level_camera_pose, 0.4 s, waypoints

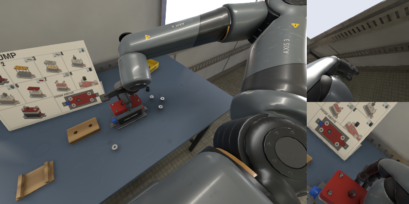R -116 360 320, 0 100 -1, -54 1 84, 52, tips 17 13 124, 27 82 124, 6 82 124, -14 43 56. L -620 273 -150, -1 100 0, 97 1 -23, 96, tips 17 13 122, 29 -106 123, 6 -107 125, -18 -107 121. Base. Camera 1284, 0 74 67, 100 0 0
R471590330500600499446501584052t500500500i500500500m500500500r500500500 L345568212499600500597501477096t500500500i500500500m500500500r500500500 B500500500

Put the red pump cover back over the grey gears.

R471591330500600499445501584055t500499500i500501500m500501500
